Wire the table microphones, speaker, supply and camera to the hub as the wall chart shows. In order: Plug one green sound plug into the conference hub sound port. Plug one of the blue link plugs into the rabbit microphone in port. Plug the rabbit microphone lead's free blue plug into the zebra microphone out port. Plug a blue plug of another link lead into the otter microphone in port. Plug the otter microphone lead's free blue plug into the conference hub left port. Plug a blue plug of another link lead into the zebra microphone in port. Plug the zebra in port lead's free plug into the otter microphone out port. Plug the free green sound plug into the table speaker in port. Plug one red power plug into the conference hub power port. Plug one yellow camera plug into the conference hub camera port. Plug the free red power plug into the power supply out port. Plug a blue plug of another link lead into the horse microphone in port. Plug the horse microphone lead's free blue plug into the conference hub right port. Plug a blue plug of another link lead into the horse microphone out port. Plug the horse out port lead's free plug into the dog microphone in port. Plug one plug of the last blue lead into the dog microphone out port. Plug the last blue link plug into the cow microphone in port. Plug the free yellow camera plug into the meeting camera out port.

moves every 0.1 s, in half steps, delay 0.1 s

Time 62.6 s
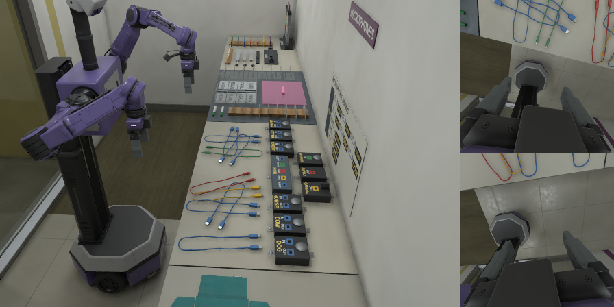C533 R419674528500600500498500400094e347652503 L453660631500600500498500400094e394597690

hold
R500494500 L500494500
R500480500e500482500 L500480500e500482500
R500462500e500464500 L500462500e500464500
R500446500e503448499 L499444502e500448500
R499438502e503444499 L499438502e498444499
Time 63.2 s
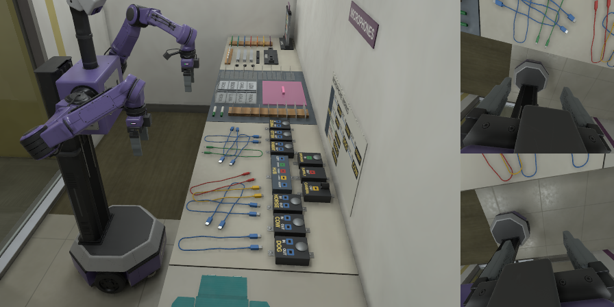C533 R419670528500600500498500400094e347648503 L453656631500600500498500400094e393593689

R499440502e503446499 L499440502e498444499
R499452502e497446501 L500452500e500446500
R500470500e496460499 L500472500e502462501
hold
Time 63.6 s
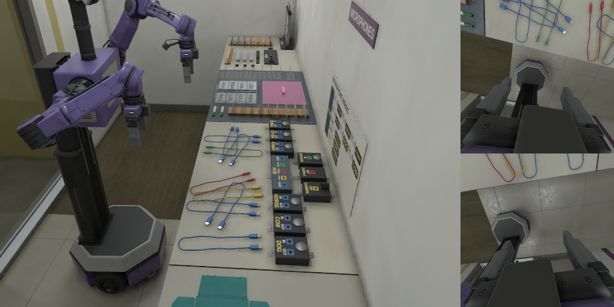C533 R419660528500600500498500400094e347639503 L453646631500600500498500400094e393584689

hold
hold
hold
B500500494
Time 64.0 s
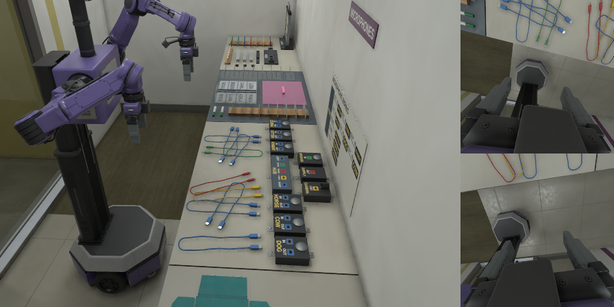C533 R419659528500600500498500400094e347638503 L453646631500600500498500400094e394583690

B500500484
B500500470
B500500458
R497500498 L499498494 B500500447
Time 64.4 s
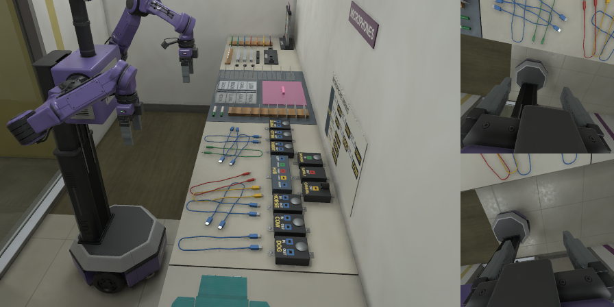C533 R411659522500600500490500400094e336638502 L453646622500600500490500400094e397583685

R497500498 B500500439
B500500432
B500500426
R497500501 B500500422
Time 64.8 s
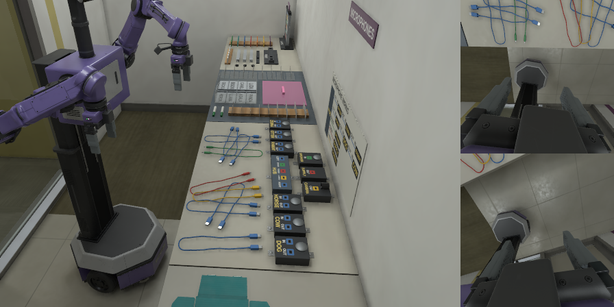C533 R386659509500600500471500404094e309638505 L447646599500600500471500404094e405584671

L498500499 B500500421
B500500423
B500500426
B500500431
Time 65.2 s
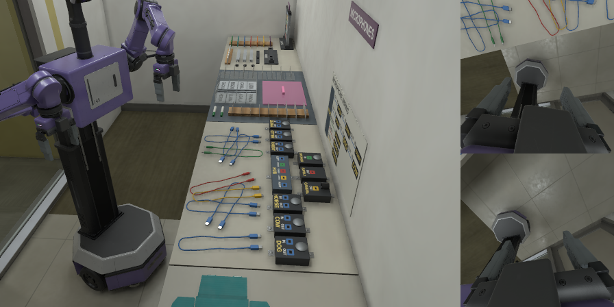C533 R356660501500600500450500413094e280638514 L435646574500600500450500413094e411584654

B500500437
R502498501 L502500504 B500500446
B500500457
B500500470
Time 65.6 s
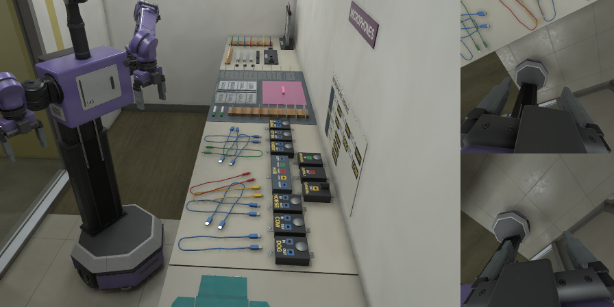C533 R333659499500600500436500423094e260638525 L424646559500600500436500423094e413584642

R504500501 B500500482
L503500502 B501500493
R504500501 L503500502 B508500499
L503500502 B519500501
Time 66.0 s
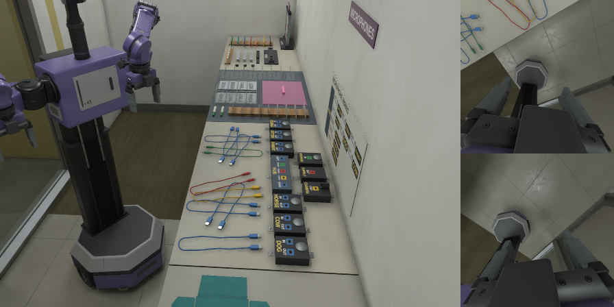C533 R329659499500600500434500425094e258638526 L422645556500600500434500425094e414583638

B532500501
B543500501
B552500501
B559500501
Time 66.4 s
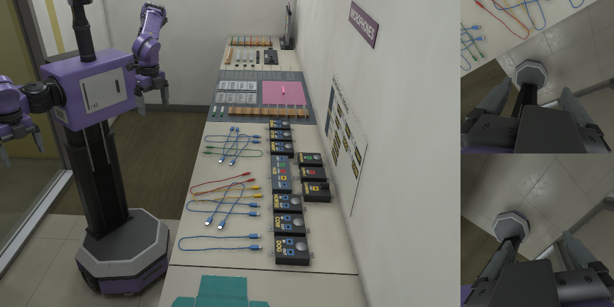C533 R343659488500600500434500425094e271638515 L435646545500600500434500425094e427583628

B563500501
B566500501
B566500500
B564500500
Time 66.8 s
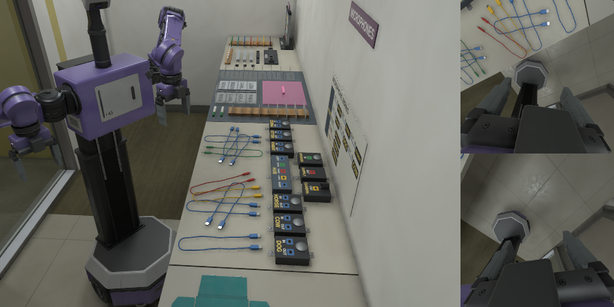C533 R364659469500600500434500425094e292638497 L456646526500600500434500425094e448583610

B560500500
B553500501
B544500501
B533500500
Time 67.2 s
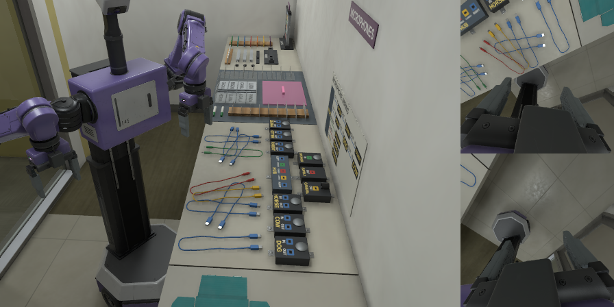C533 R382660454500600500434500425094e309638481 L474646511500600500434500425094e465583595

B522500500
hold
B502500506
B499500517
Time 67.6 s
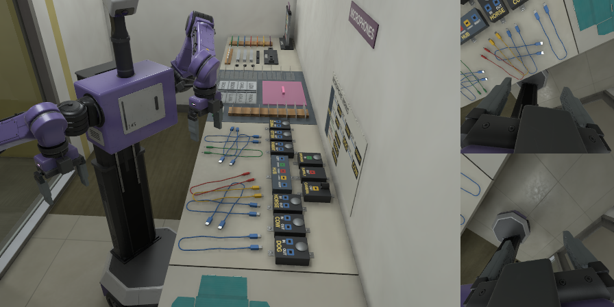C533 R386660450500600500435500424094e314638477 L478646508500600500435500424094e469583591

B500500531
R507500500 B500500543
L509502501 B500500554
B500500563
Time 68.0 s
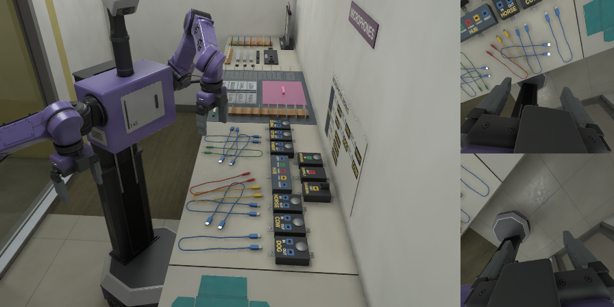C533 R403660451500600500444500417094e328638469 L487646519500600500444500417094e468583600

R501498503 B500500570
R499498504 B500500575
L501500503 B500500577
B500500577
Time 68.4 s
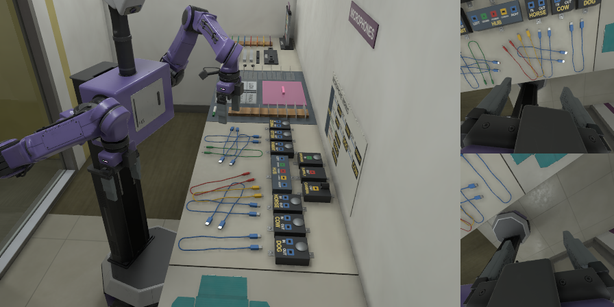C533 R432659457500600500463500407094e355638458 L500645542500600500463500407094e464583617

B500500575
B500500571
B500500564
B500500555
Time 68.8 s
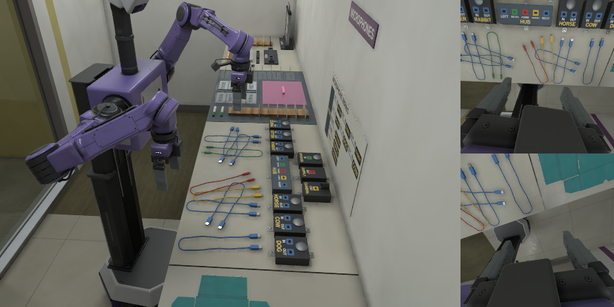C533 R459660469500600500483500401094e383638453 L507646566500600500483500401094e456583632

B500500544
L498500496 B500500532
B500500519
R497500498
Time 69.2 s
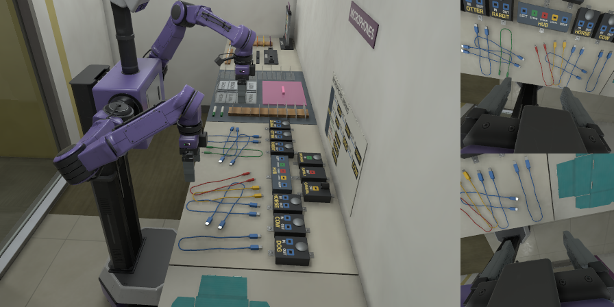C533 R471660476500600500494500400094e397638453 L509646578500600500494500400094e451583638

R495500497 L498498496
L499498497
hold
hold
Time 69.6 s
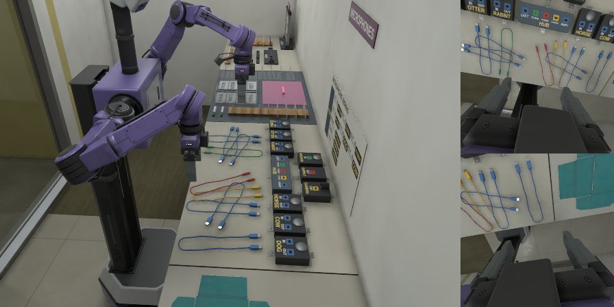C533 R470660476500600500494500400094e397638454 L509646577500600500494500400094e451583638

hold
hold
hold
L503510507500496500460
L507524514500490500460
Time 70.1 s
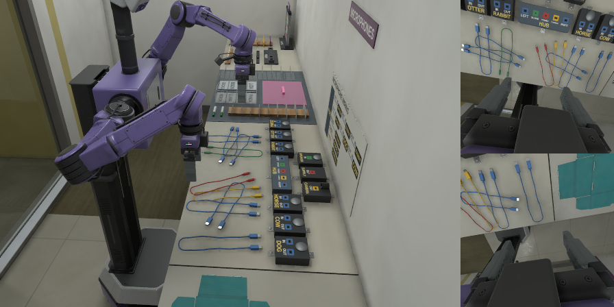C533 R470660476500600500494500400094e397638454 L509646577500600500494500400094e451583638

L516550530500480500464
L526574544500472500500
L535598556500462500500
L539612564500456500500
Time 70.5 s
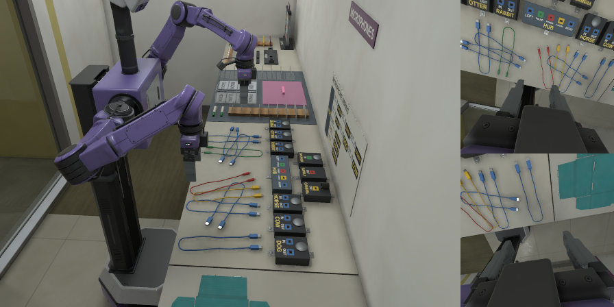C533 R470660476500600500494500400094e397638454 L512654582500600500505500400050e453584640

L540620570500452500500
L542622571500452500500e534524510
L543622573501452498500e539530509
L542622571501452498500
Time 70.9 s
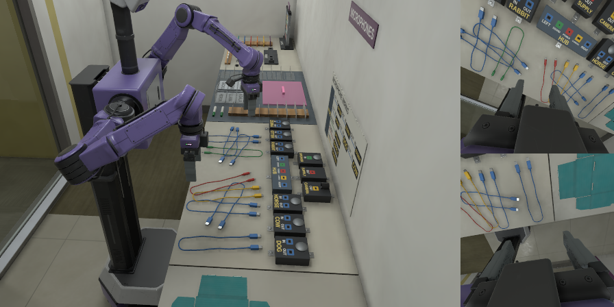C533 R470660476500600500494500400094e397638454 L519674593499600500532500405050e458588641

L544622572501452498500
L542624571500450500500
L542628571498450499500
L540634570499452497500
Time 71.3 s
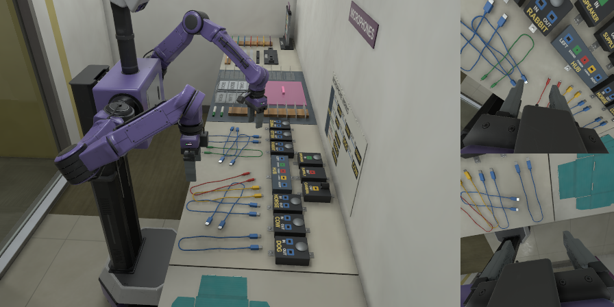C533 R470660476500600500494500400094e397638454 L526695605499600500557501418050e466596641

L538642563501458498500
L531644554501464498500
L524624537501474498500e547578497
L513590523
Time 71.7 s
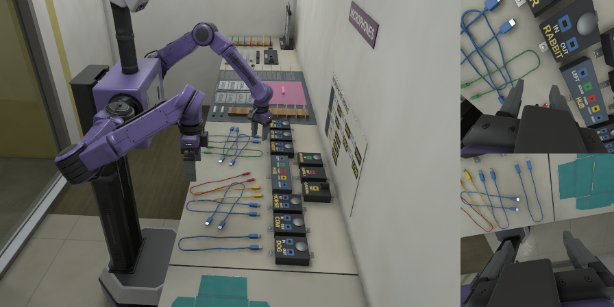C533 R470660476500600500494500400094e397638454 L532718615499600500575501434050e475609640

L508550510499492497500
L502522504
hold
hold
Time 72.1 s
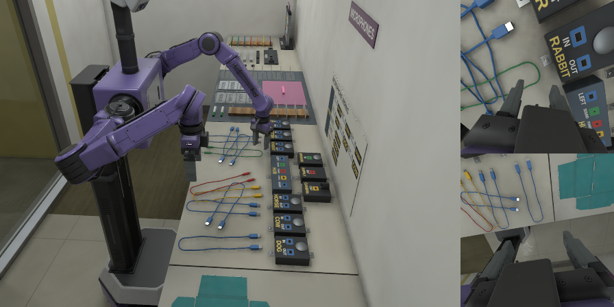C533 R470660476500600500494500400094e397638454 L533727617500600500579500438050e478613640

hold
L504524498500500500469
L505546496
L505560496
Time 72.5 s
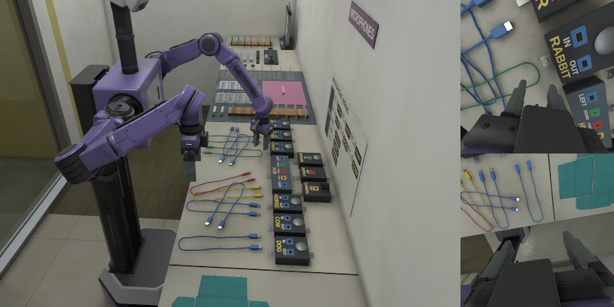C533 R470660476500600500494500400094e397638454 L533730617500600500579500438019e479615639

L504558498
L501546498
L500532500
L500516500
